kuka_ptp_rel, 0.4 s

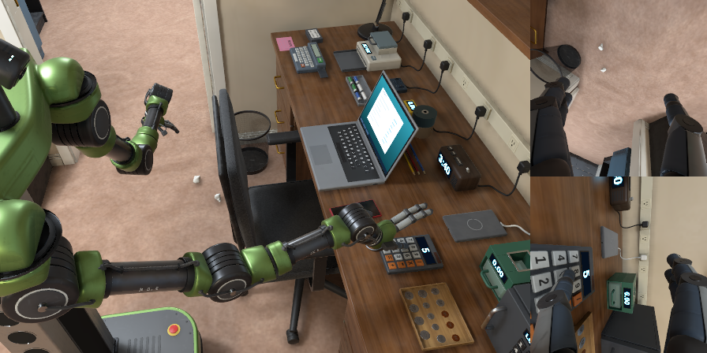R joints -16 53 42 0 -61 0, 912 18 851, 93 26 -27, 25 8 96, 126, tips 0 -73 147, 12 74 147, -12 74 147. L joints 77 28 71 -29 -110 -49, 160 785 646, 6 26 -96, -85 -49 -19, 126, tips 0 75 146, 12 -74 147, -12 -74 147. Torso joints 437. Camera 437 -709 1850, 7 70 -71, 99 -13 -3

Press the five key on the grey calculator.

R: PTP_REL {A1 0.01, A2 -1.52, A3 14.97, A4 0.01, A5 -13.41, A6 -0.05}
R: SET_thumb({thumb_x 0.0, thumb_y 1.6, thumb_z 0.1})
L: PTP_REL {A1 0.05, A2 -0.03, A3 0.08, A4 0.02, A5 0.00, A6 -0.06}
